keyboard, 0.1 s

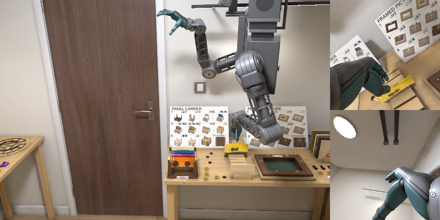R 0 113 1650, -77 34 -54, -47 -88 11, 96, tips 15 -12 123, 21 106 124, 4 106 125, -13 107 122. L 443 852 1716, -1 100 0, -7 0 -100, 12, tips 15 -33 124, 21 -60 125, 4 -60 125, -13 -61 122. Base. Camera 992, -1 35 94, 100 3 0

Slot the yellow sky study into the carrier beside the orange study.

L> f3 s1 x1
